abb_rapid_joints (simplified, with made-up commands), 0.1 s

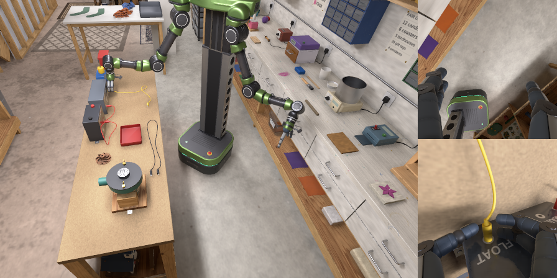R joints 39 25 80 -16 -101 -86, 531 -555 876, 37 23 -90, 63 65 42, 25, tips 0 -22 129, 12 21 130, -12 20 131. L joints 84 22 78 44 -96 92, 227 739 848, 8 6 -100, 99 -15 7, 126, tips 0 75 145, 12 -74 147, -12 -74 147. Torso joints 638. Base. Camera 1495 877 1972, -62 -35 -70, -53 84 5
T_ROB_R: MoveAbsJ [39.5,25.1,79.8,-15.7,-100.9,-85.5], v10, fine, tool0;
T_ROB_R: g_MoveTo 25.1;
T_ROB_R: Set_thumb [0.0,-21.7,129.2];
T_ROB_R: Set_index [11.5,20.6,130.2];
T_ROB_R: Set_middle [-11.5,20.3,130.6];
T_ROB_L: MoveAbsJ [83.6,22.0,77.6,44.3,-95.6,92.4], v10, fine, tool0;
T_ROB_L: g_MoveTo 126.1;
T_ROB_L: Set_thumb [0.0,75.2,145.4];
T_ROB_L: Set_index [11.5,-74.1,146.5];
T_ROB_L: Set_middle [-11.5,-74.1,146.5];
Set_torso [638.2];
Set_base [0.0,0.0,0.0];

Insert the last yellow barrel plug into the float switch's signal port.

T_ROB_R: MoveAbsJ [39.8,24.0,82.8,-15.8,-102.6,-86.3], v150, fine, tool0;
T_ROB_R: g_MoveTo 24.2;
T_ROB_R: Set_thumb [0.0,-21.6,128.9];
T_ROB_R: Set_index [11.5,20.2,130.2];
T_ROB_R: Set_middle [-11.5,20.3,130.4];
Set_base [0.0,-0.1,0.0];
